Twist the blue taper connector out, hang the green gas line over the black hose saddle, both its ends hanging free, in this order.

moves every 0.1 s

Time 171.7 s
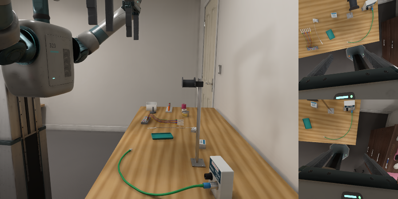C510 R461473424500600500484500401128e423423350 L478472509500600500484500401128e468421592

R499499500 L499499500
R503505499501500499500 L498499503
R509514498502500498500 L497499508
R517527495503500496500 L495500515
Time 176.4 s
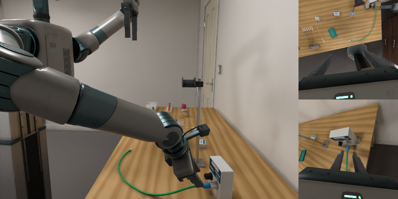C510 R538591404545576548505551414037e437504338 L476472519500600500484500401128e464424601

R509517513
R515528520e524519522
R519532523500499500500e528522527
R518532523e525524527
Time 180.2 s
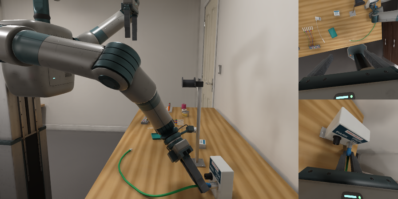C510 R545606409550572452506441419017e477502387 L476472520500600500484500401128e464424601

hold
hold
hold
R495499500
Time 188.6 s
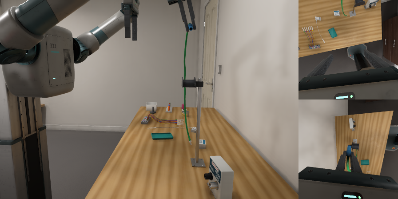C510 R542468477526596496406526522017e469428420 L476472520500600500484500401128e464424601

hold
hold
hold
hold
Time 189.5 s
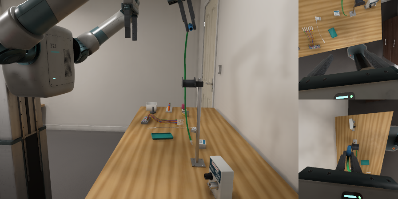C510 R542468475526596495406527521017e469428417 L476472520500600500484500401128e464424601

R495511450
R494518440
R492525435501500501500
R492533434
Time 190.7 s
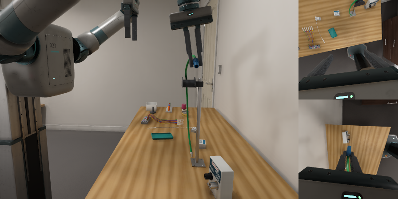C510 R537506427515599505402514516017e463451369 L476472519500600500484500401128e464424601

R495572482513491512500
R496573489514490513500e506552490
R497574496514489513500
R499574503515488512500
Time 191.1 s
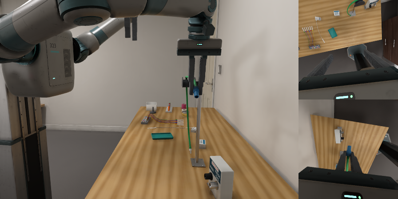C510 R537528422499598519400498507017e465468364 L476472519500600500484500401128e464424601

R499574510515488511500
R500573517516488510500
R500571523516488509500
R501568531516489508500
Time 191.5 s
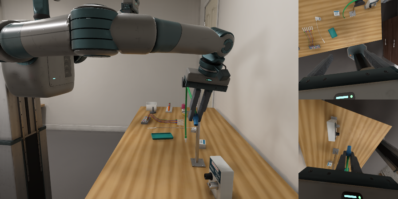C510 R537551426484593534401486492017e469485369 L476472519500600500484500401128e464424601

R501565536516489507500
R502562543516490505500
R503558548517492504500
R503552552516494502500
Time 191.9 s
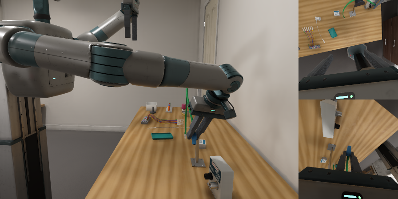C510 R538571438472584547404481478017e475502382 L476472519500600500484500401128e464424601

R503544553515496500500
R502536549513498499500
R501527543511499499500
R501520534509500499500
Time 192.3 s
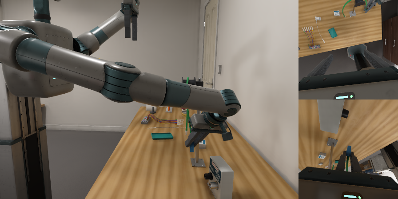C510 R539584454470575558405484472017e478513397 L476472520500600500484500401128e464424601

R500513525507500499500
R499507516
hold
hold
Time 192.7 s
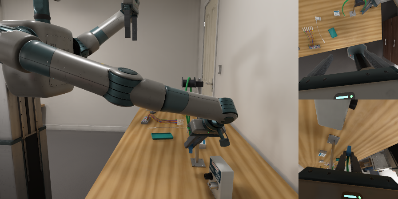C510 R540587461470572563405486471017e478517403 L476472520500600500484500401128e464424601

R498499500
hold
hold
hold
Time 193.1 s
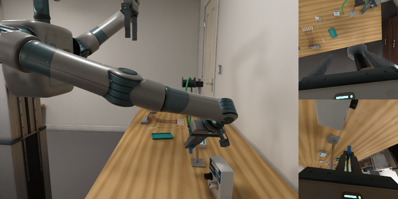C510 R540587461470572563405486471017e478517404 L476472520500600500484500401128e464424601

hold
hold
R497498500
hold
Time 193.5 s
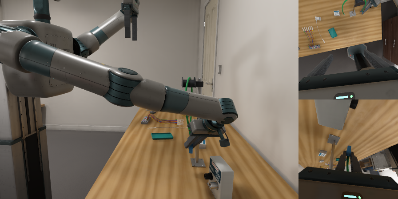C510 R540587461470572563405486471017e478517404 L476472520500600500484500401128e464424601

R497498500
hold
hold
hold
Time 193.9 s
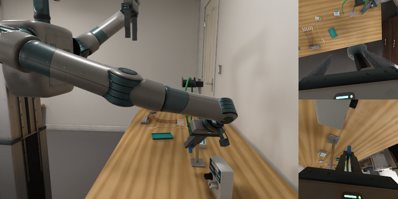C510 R540587461470572563405486471017e478517403 L476472520500600500484500401128e464424601

hold
R497499500500500500540
hold
hold
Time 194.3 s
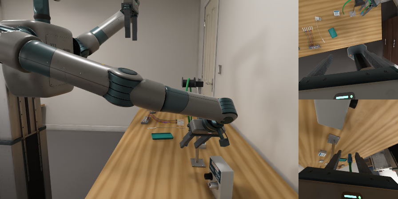C510 R540587461470572563405486471057e478517403 L476472520500600500484500401128e464424601

hold
R498496496500500500528
R500491489
R501485480
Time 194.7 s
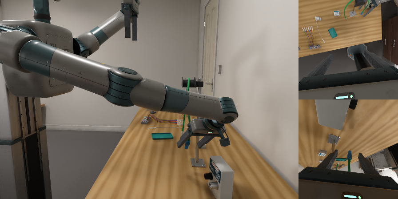C510 R540586460470572563405486471085e478517403 L476472520500600500484500401128e464424601

R502478470
R501472461
R499466452
R496464450
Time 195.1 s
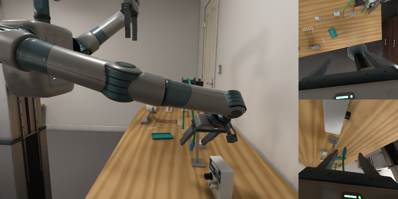C510 R541578448470572563405486471085e478512397 L476472520500600500484500401128e464424601

R494466451
R492469457
R492475464
R492481474500500500500
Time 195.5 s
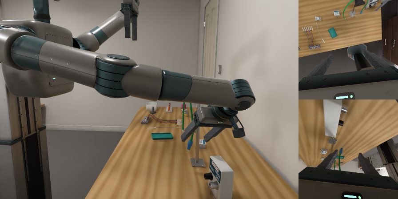C510 R540569435470572563405486471085e476507386 L476472519500600500484500401128e464424601

hold
R496494493
hold
hold
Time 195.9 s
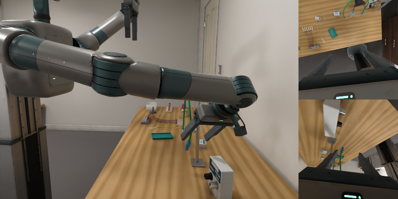C510 R539567432470572563405486471085e475506383 L476472519500600500484500401128e464424601

hold
hold
hold
hold
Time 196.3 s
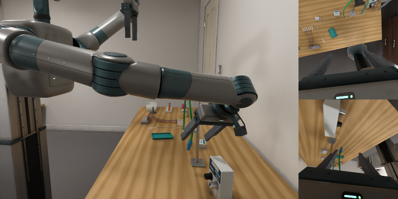C510 R539567432470572563405486471085e475506383 L476472519500600500484500401128e464424601

hold
hold
hold
hold
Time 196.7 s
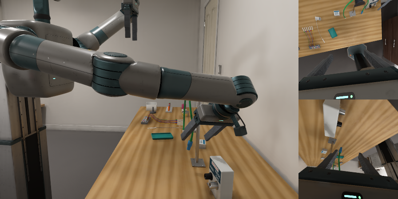C510 R539567432470572563405486471085e475506383 L476472519500600500484500401128e464424601

hold
hold
hold
hold
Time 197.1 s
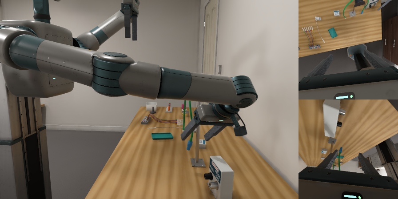C510 R539567432470572563405486471085e475506383 L476472519500600500484500401128e464424601

hold
hold
hold
hold
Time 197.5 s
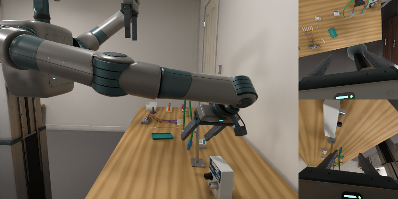C510 R539567432470572563405486471085e475506383 L476472519500600500484500401128e464424601

done
